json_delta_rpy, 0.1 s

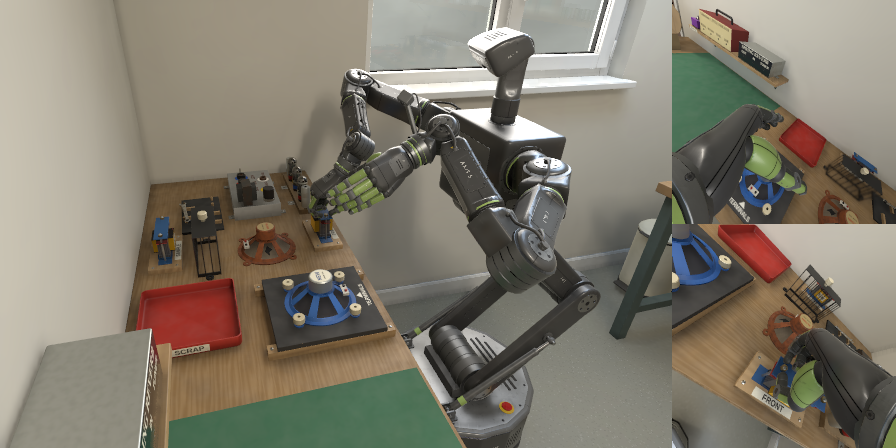R 458 -116 89, -1 -1 -100, 100 9 -1, 6, tips 17 32 106, 18 63 108, 6 43 74, -10 40 66, -22 40 59. L 499 173 322, 66 -51 -56, -61 -79 1, 96, tips 15 12 123, 21 -106 124, 4 -106 125, -13 -107 122, -28 -104 102. Base. Camera 751 971 698, -25 -84 -49, -96 28 2

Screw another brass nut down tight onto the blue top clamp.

{"right": {"position": {"x": 0.1, "y": -0.4, "z": -0.7}, "rotation": {"roll": -0.1, "pitch": 0.1, "yaw": 8.8}}, "left": {"position": {"x": 0.1, "y": -0.5, "z": 0.0}}}
